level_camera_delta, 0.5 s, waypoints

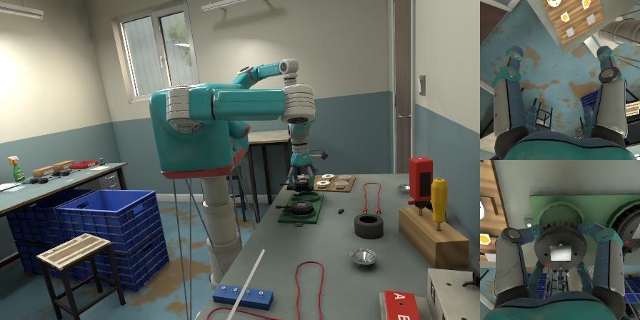R 199 379 1099, 0 100 -1, -92 0 -40, 69, tips 0 -40 123, 42 0 123, 0 42 123, -41 0 123. L 240 134 1443, -1 100 0, -20 0 -98, 126, tips 0 73 123, 73 0 123, 0 -73 123, -73 0 123. Base. Camera 453, -3 23 97, 99 13 0

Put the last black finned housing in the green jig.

R512535493499500501485t500528490i459502483m499458482r541502482 L500500500 B500500500
